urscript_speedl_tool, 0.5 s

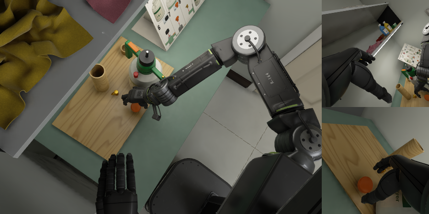R -9 972 292, 0 100 0, -97 0 23, 66, tips 12 -1 105, 20 78 105, 5 78 105, -8 34 55, -18 33 50. L -16 503 1, -3 82 57, 5 57 -82, 81, tips 13 10 103, 18 -89 104, 3 -90 105, -11 -90 102, -24 -88 86. Base. Camera 1039, 9 96 28, 100 -9 0

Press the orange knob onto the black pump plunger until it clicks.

speedl(in_tool([-0.002, 0.001, 0.049, 0.00, -0.02, 0.00]), a=5) # right
rq_move(74) # right
set_thumb([0.000, -0.001, 0.000]) # right
set_index([0.000, -0.003, 0.000]) # right
set_middle([0.000, -0.004, 0.000]) # right
set_ring([0.000, 0.000, 0.000]) # right
set_little([0.000, 0.000, 0.000]) # right
speedl(in_tool([0.000, 0.000, 0.000, 0.00, 0.00, 0.00]), a=5) # left
rq_move(0) # left
set_thumb([0.000, 0.000, 0.000]) # left
set_index([0.000, 0.000, 0.000]) # left
set_middle([0.000, 0.000, 0.000]) # left
set_ring([0.000, 0.000, 0.000]) # left
set_little([0.000, 0.000, 0.000]) # left
set_base([0.000, 0.000, 0.000])
